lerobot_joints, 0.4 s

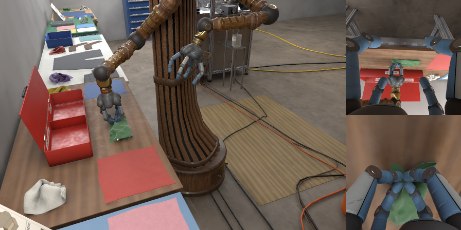R joints 4 -48 75 101 49 -89 -84, -163 -648 865, 4 6 -100, 99 13 5, 9, tips 0 -15 174, 13 -1 173, 0 13 173, -13 0 173. L joints -19 68 -99 112 63 -62 -39, 121 -369 1070, -29 -38 -88, 94 6 -33, 129, tips 0 75 179, 74 0 179, 0 -74 179, -74 0 179. Torso joints 532. Base. Camera 715 -1546 1599, -42 75 -51, 88 47 -3
{"right_j1.pos": 4.2, "right_j2.pos": -47.8, "right_j3.pos": 75.0, "right_j4.pos": 101.0, "right_j5.pos": 49.0, "right_j6.pos": -89.1, "right_j7.pos": -83.5, "right_grip.pos": 4, "right_thumb_x.pos": 0.0, "right_thumb_y.pos": -14.9, "right_thumb_z.pos": 173.7, "right_index_x.pos": 13.0, "right_index_y.pos": -1.5, "right_index_z.pos": 173.5, "right_middle_x.pos": 0.3, "right_middle_y.pos": 13.4, "right_middle_z.pos": 173.3, "right_ring_x.pos": -12.6, "right_ring_y.pos": -0.5, "right_ring_z.pos": 173.4, "left_j1.pos": -19.0, "left_j2.pos": 67.7, "left_j3.pos": -99.1, "left_j4.pos": 112.2, "left_j5.pos": 62.9, "left_j6.pos": -62.3, "left_j7.pos": -39.1, "left_grip.pos": 66, "left_thumb_x.pos": 0.0, "left_thumb_y.pos": 74.8, "left_thumb_z.pos": 178.8, "left_index_x.pos": 74.3, "left_index_y.pos": -0.1, "left_index_z.pos": 179.1, "left_middle_x.pos": -0.1, "left_middle_y.pos": -74.2, "left_middle_z.pos": 179.1, "left_ring_x.pos": -74.2, "left_ring_y.pos": 0.1, "left_ring_z.pos": 178.9, "t1.pos": 531.8, "forward.pos": 0.0, "left.pos": 0.0, "turn_left.pos": 0.0}

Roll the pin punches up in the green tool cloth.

{"right_j1.pos": 6.7, "right_j2.pos": -48.3, "right_j3.pos": 74.0, "right_j4.pos": 105.7, "right_j5.pos": 47.5, "right_j6.pos": -89.9, "right_j7.pos": -80.9, "right_grip.pos": 0, "right_thumb_x.pos": 0.0, "right_thumb_y.pos": -15.9, "right_thumb_z.pos": 174.8, "right_index_x.pos": 10.8, "right_index_y.pos": -0.1, "right_index_z.pos": 173.2, "right_middle_x.pos": 0.2, "right_middle_y.pos": 11.7, "right_middle_z.pos": 172.9, "right_ring_x.pos": -11.2, "right_ring_y.pos": 0.4, "right_ring_z.pos": 173.1, "left_j1.pos": -19.0, "left_j2.pos": 67.7, "left_j3.pos": -99.1, "left_j4.pos": 112.3, "left_j5.pos": 62.9, "left_j6.pos": -62.3, "left_j7.pos": -39.0, "left_grip.pos": 67, "left_thumb_x.pos": 0.0, "left_thumb_y.pos": 75.0, "left_thumb_z.pos": 178.8, "left_index_x.pos": 74.6, "left_index_y.pos": -0.1, "left_index_z.pos": 179.1, "left_middle_x.pos": -0.1, "left_middle_y.pos": -73.7, "left_middle_z.pos": 179.1, "left_ring_x.pos": -73.7, "left_ring_y.pos": 0.1, "left_ring_z.pos": 178.9, "t1.pos": 531.8, "forward.pos": 0.0, "left.pos": 0.1, "turn_left.pos": 0.0}
